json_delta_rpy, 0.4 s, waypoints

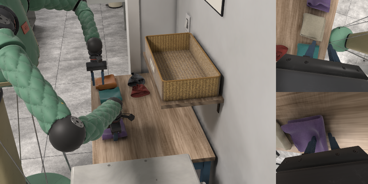R 511 -183 800, -3 23 -97, 13 -97 -23, 40. L 450 113 941, 1 -38 -93, -100 -1 0, 40. Base. Camera 496 -1549 1871, 9 85 -52, 99 -12 -3

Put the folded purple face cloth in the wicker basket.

{"right": {"position": {"x": -0.7, "y": 6.7, "z": -2.9}, "rotation": {"roll": 6.5, "pitch": 0.9, "yaw": 0.1}, "grip": 0.25}, "left": {"position": {"x": 0.3, "y": 0.5, "z": -0.3}}}
